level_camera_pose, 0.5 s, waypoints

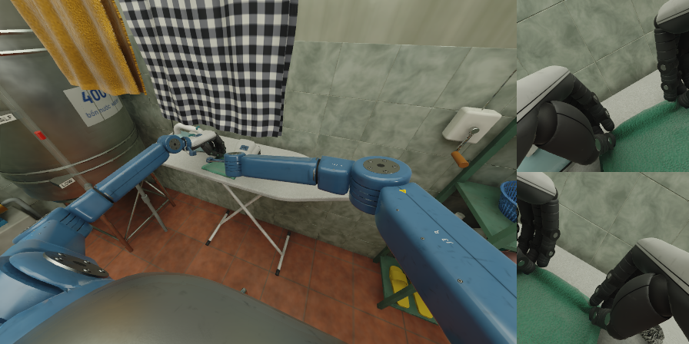R -76 550 734, -1 87 50, 25 -48 84, 0, tips 21 50 176, 30 71 178, 6 71 178, -18 70 173, -39 72 155. L -203 551 798, 41 86 29, -45 48 -75, 0, tips 22 -54 176, 30 -77 177, 6 -71 178, -18 -70 172, -39 -73 155. Camera 1465, 0 66 76, 100 0 0
R481637433499587550525452584000t500500500i500500500m500500500r500500500l500500500 L449638450541586529455548425000t500500500i500500500m500500500r500500500l500500500

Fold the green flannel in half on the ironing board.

R481637433498587549525453584012t500498500i499511499m500514500r500514499l501512500 L449638450541586529455547425014t500505501i500493501m500487500r500488500l500486500
